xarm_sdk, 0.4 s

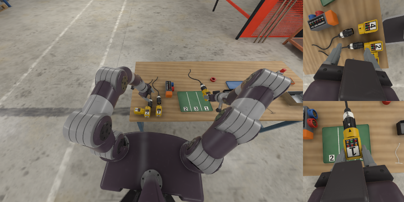R 513 -406 1014, 60 7 -80, 22 -97 8, 49. L 464 63 1020, 17 -36 -92, -90 32 -29, 72. Camera 12 5 1689, 52 6 -85, 10 -99 0
right.set_servo_cartesian([512.5, -406.1, 1013.7, 174.0, -36.8, 16.2])
right.set_gripper_position(445)
left.set_servo_cartesian([464.1, 63.1, 1020.4, -162.4, -15.8, -114.6])
left.set_gripper_position(647)

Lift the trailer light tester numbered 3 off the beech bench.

right.set_servo_cartesian([521.9, -451.0, 996.0, 180.2, -38.5, 7.9])
right.set_gripper_position(356)
left.set_servo_cartesian([426.3, 146.8, 974.0, -171.0, -22.3, -101.5])
